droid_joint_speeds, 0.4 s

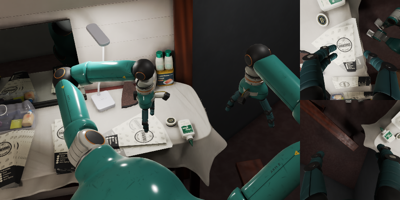R joints 151 60 -89 91 120 -97 -26, 506 -99 253, 0 0 -100, 0 100 0, 126, tips 0 -75 146, 12 74 147, -12 74 147. L joints 94 84 -36 130 -74 105 -79, 399 242 127, -1 0 -100, -87 -50 0, 66, tips 0 43 146, 12 -40 147, -12 -40 147. Torso joints 303. Camera -451 -485 1279, 56 47 -69, 59 -80 -6

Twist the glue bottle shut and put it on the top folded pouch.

[-0.01, 0.00, 0.00, 0.01, 0.00, 0.01, 0.00, 0.00, 0.000, 0.000, 0.000, 0.000, 0.000, 0.000, 0.000, 0.000, 0.000, 0.31, -0.32, -0.46, -0.27, -0.21, -0.07, -0.97, 0.54, 0.000, -0.002, -0.002, 0.000, -0.005, -0.002, 0.000, -0.005, -0.002, 0.004]
